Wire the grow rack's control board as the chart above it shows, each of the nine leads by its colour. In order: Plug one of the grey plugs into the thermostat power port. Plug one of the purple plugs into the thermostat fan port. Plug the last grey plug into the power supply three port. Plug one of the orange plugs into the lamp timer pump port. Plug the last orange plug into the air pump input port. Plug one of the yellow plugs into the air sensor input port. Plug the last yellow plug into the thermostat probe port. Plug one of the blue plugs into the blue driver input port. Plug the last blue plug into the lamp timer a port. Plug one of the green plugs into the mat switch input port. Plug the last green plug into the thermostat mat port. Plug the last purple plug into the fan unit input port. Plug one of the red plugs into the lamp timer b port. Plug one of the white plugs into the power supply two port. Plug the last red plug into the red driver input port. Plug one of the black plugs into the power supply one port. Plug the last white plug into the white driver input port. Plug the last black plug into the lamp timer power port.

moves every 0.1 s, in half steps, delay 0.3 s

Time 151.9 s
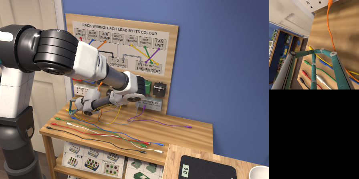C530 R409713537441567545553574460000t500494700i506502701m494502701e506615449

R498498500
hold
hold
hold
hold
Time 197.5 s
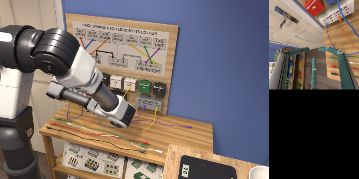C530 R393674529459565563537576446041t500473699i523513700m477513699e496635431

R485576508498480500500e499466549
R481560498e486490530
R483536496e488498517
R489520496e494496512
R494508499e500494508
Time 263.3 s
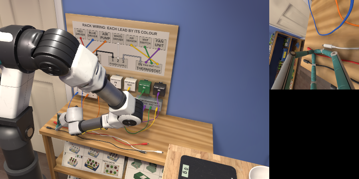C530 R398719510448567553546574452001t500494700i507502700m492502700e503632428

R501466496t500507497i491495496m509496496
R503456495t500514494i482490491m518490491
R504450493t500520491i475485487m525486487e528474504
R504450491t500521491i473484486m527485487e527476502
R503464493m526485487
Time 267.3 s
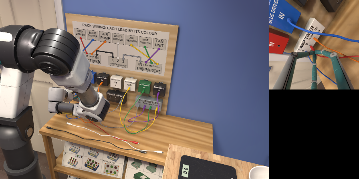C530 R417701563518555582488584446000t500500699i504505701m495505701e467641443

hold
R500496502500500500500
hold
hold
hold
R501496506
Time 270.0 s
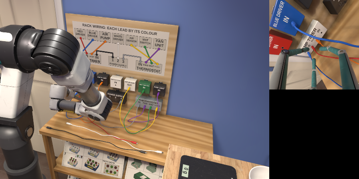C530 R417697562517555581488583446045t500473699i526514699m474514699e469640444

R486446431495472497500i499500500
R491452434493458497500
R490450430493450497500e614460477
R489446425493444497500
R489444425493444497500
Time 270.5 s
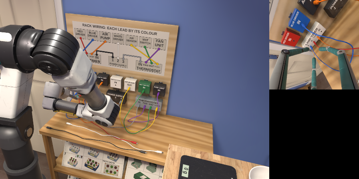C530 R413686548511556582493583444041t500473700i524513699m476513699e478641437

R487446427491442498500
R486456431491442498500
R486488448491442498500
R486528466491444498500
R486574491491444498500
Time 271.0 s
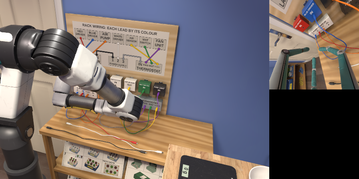C530 R409676532480561577518579442041t500473700i523513699m477513699e502630433

R489604505491448498500
R504606501494460499500
R522590487494472499500
R532562472
R532538468
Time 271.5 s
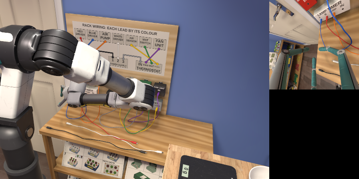C530 R404687524450566556545575451041t500473700i523513699m477513699e514618436

R523522474500498500500
R513510485
hold
hold
hold
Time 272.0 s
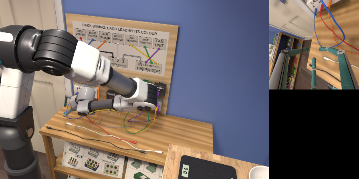C530 R410698520446567550549574454041t500473700i523513699m477513699e517617433

R518528481500498500500t500503500i498499500m502499500
R537558465t500505500i496498500m504498500
R550586451500496500500t500505500i496498500
R547588454t500505500i496498500m504498500
R527576473t500505500i496498500m504498500
R506558490t500505500i496497500
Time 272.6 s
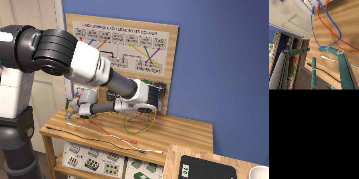C530 R413703517445567550549574454037t500476700i522513699m478512699e518618429

R492534502t500505500i496497500m504498500
Rt500505500i496497500m504498500
R498506500t500505500i496499500m503499501
Rt500505500i496500501m503500501
Rt500505500i496500501m504500501
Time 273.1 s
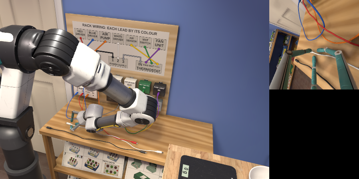C530 R419718511444567549550574455021t500484700i515508699m484508699e515624422

R498502499t500505500i496500501m505500501
Rt500505500i495499500m505500500
Rt500505500i495499500m505499500
R498498499t500505500i495499500m505499500
R498494499t500506500i495499500m505499500
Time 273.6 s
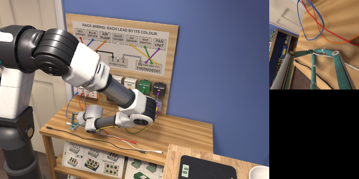C530 R419719512444567549550574455007t500492700i510503699m490504699e515625421

R498486499t500507499i494498499m506499499
R500478498i493497499m507498499
R501466498m507496499
R503456495i493496499
R506448492i492495498m509495498e528470498
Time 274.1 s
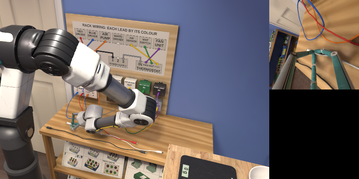C530 R419719511444567549550574455001t500496701i507504701m492504701e515625422

R506448492500498500500t500510496i488493494m512493494e528470496
R504464493t500516493i480489490m520489490e519478495
Rt500522490i474485486m526485486e510488498
Rt500521491
hold
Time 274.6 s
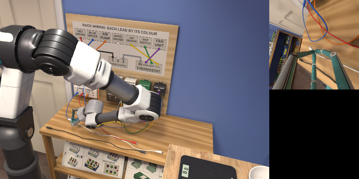C530 R420710511444567549550574455000t500497701i506503702m493503702e520619422

R498498499
hold
hold
R511476495502510500500t500523489i471482484m529483484
R526454490504522501500t500531484i461477476m538477476
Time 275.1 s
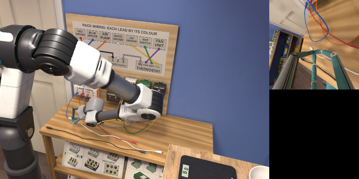C530 R420708510444567549550574456000t500498700i505504701m495504701e521618422

R549428482506536501500t500532484i460476475m540476475
R563416479509548502500
R572420481511556502500t500531484
R572436483513560503500
R571458486513562503500
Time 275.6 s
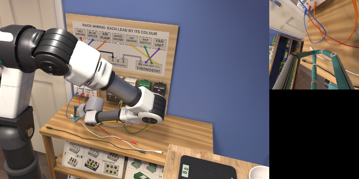C530 R425702509449566555545575452000t500499699i505504701m495504701e523618414

R569476486513562503500
R567488488511562502500
R568496490511562502500
R569502504513562501500
R571510524513560501500
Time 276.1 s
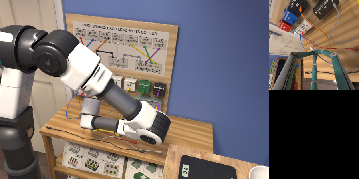C530 R441689508474561575523579444000t500500699i505504701m495504701e522623392

R570522562511552502500
R567536595508540500500
R558544616504528501500
R546546619502518500500
R535540605502510500500
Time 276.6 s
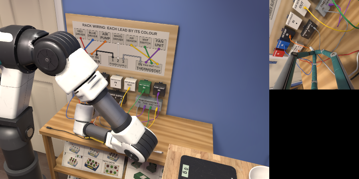C530 R461690511512554584493584447000t500500699i505505701m495505701e510634385

R527532588502506500500
R522524567500504500500
R513516548500504500500
R506508527
hold
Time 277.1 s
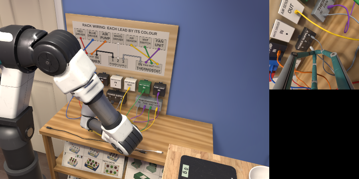C530 R472699535525551582486586451000t500500699i505505701m495505701e499642401

R500498500
hold
hold
hold
hold
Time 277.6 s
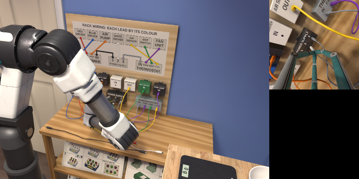C530 R475702542526551582485586451000t500500699i505505701m495505701e497642406

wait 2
R501494506496498501500
R506492515493494504500
R507490521493494504500
R507492521492494502500
R502494516
R501494514
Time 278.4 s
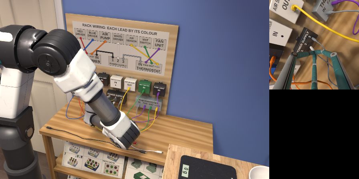C530 R475701544524554581485584449000t500500699i505505701m495505701e498642407

hold
R499498502
hold
hold
hold
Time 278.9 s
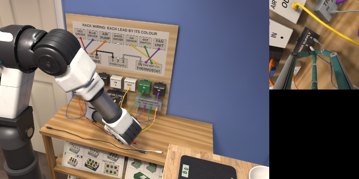C530 R476701547522556580485583446000t500500699i505505701m495505701e500640411

hold
hold
R501496506
R503494512
R506492515
R506492517
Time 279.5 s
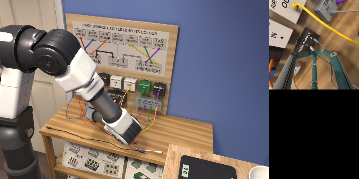C530 R476701547522556580485583446000t500500699i505505701m495505701e499640411

R507492519
R507492521
R507492523
R508492527t500523489i466477480m533477480
Rt500518493i472480485m527481485
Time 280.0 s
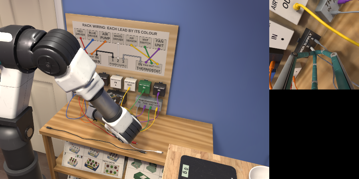C530 R477700549522556580485583446000t500502698i504506701m495506701e500640412

Rt500512496i479484490m521484490
Rt500507498i486487493m514487493
Rt500506498i488487494m512488494
Rt500506498
hold
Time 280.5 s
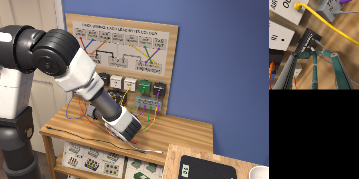C530 R477700550521557579485582445001t500502698i505508701m495508701e500639414

hold
hold
hold
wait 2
Rt500510496i486489494m514490494
Rt500509496i487490494m513491495
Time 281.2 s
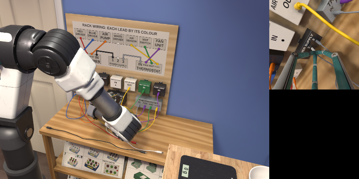C530 R477700551522557579485582445001t500502699i505509701m494508701e500639414

Rt500509497
Rt500506498i491492496m509493497
Ri491493496
Rt500500499i496495498m505496498
Rt500499499i496496498
Rt500500499i495496498
Rt500504498i492495496m508494497
R500500498t500501499i495497497m505496498
R499500494t500490500i505503498m495502499
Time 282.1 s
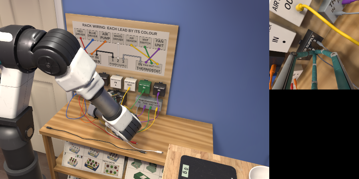C530 R478699552522556580485583446000t500497700i506505701m494505701e499639415

R498498490t500479500i516509499m485508499
R494496485t500477501i518510500m482510500
R491492479t500486500
R490488474m494503500
R487480464
R485470452t500501500i500499500
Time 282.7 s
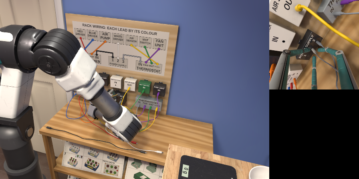C530 R478699551522556580485583446036t500475700i521513700m479512700e500639414

R479456437
R474440424
R481432412500506500500
R492432405500516502500
R507430398499528502500
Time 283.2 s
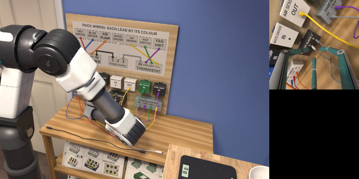C530 R475694541522556580485583446041t500473699i524513700m476514700e503638408

R518428385497538503500
R534428381497546503500
R548438382497554503500
R564454397497560505500
R573472415495564505500
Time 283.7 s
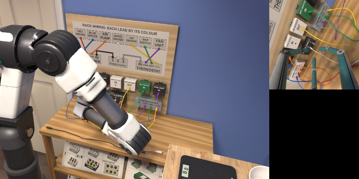C530 R476679518533558575475582448041t500473699i524513700m476514699e507637395

R580484428495566505500
R583488435495566503500
R585490435495566503500
R588490436495564503500
R588496436493564506500e464522506
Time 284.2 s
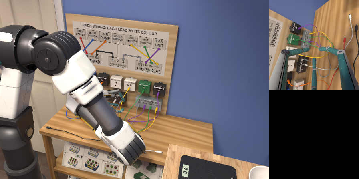C530 R493671497559562552451579463041t500473699i524513700m476514699e502640387

R589504440495564505500e439532504
R579538451495556503500e404546496
R564584467497544503500e395544490
R541612480496528501500e422530490
R522616491498516499500e455514492
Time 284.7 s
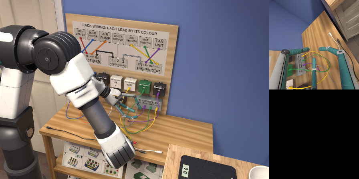C530 R515671481573566517435575488041t500473699i524513700m476514699e494645387

R503598497500508498500
R489576498
R481550498
R484528500
R490512500
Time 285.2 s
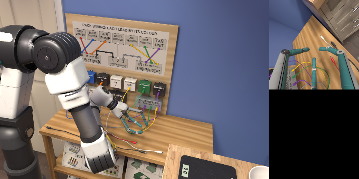C530 R522693477574567502433574498041t500473699i524513700m476514699e478651386

hold
hold
hold
R493506497t500503500i496498500m503498500
R489518498t500505500i495497500m504497500
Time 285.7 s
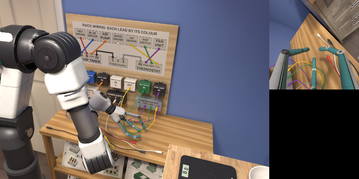C530 R520699477574567502433574498041t500473699i524513700m476514699e476652386

R482534500500502500500i495497500m504497500
R478544503t500504500i497498500m504498500
R474550504t500509497i487493495m512493496
R474552504500502500500t500501500i499500500m502499500
R474554502
R474552504t500496502
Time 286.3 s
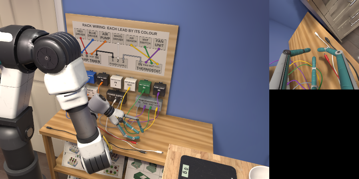C530 R517704477574567502433574499030t500479699i518510700m481511699e474652387

R467540508
R459524510
R455510510
R457502510
R465498510
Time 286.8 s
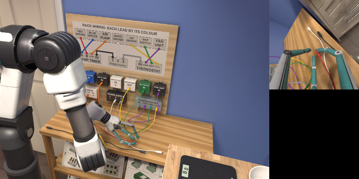C530 R512716478574567501433574499026t500480700i517510700m483510699e469653390

R473498506
R482498504
Ri500502500
hold
R498498499
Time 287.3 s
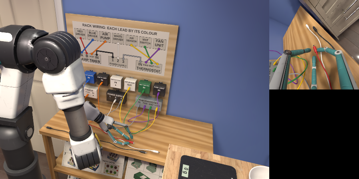C530 R504718481574567501433574499026t500480700i517509700m483510699e465654393

Ri500503500
hold
R499498504
R500498510
R500498518
R497498521i499503500
R493500522i498503500
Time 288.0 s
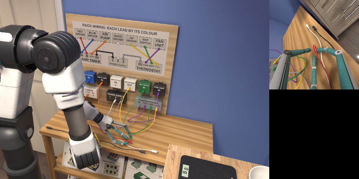C530 R503718481574567501433574499027t500480700i518509699m483510699e464655393

R490500521
R489500515i497503500
R492498510i497504500
Ri497504500
hold
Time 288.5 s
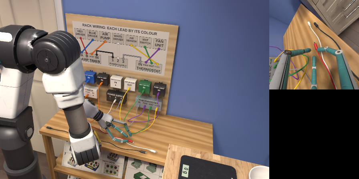C530 R502718485574567501433574499027t500480700i519509699m483510699e463655397

Ri497504500
hold
Ri497505500
hold
R498500499t500497500i500506500m497502500
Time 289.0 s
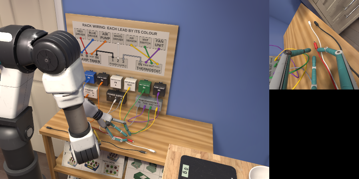C530 R501718487574567501433574499027t500480700i517509699m483510699e462655399

R497500495t500493500i505509501m493504500
R496500491i507510501
R494500485i508511501
R493502481i509511501
R493502477i509510502
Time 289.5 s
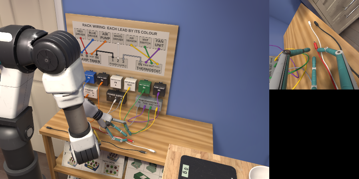C530 R501718486574567501433574499033t500475700i517510699m479512699e462655399

R493502477i510510502m499502500
R493502479i511510503
R494500483i511511503
R497494488i511511503
R499488494500502500500i511511503m501501501
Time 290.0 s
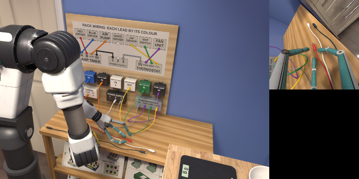C530 R500717484574567501433574499038t500473700i519512698m476513699e462655396

R500482508500506500500i511510502m501499500
R501480520500510500500
R501484520500510500500i504503501
R499488513i496496500
Ri493492499
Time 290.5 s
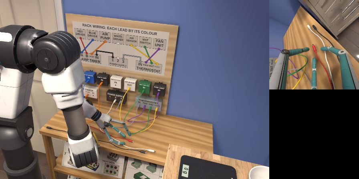C530 R500715483574567500433574500048t500473700i530521701m476514700e462655395

Ri493492498
Ri495495499
hold
hold
R498504499t500505500i496497500m504497500
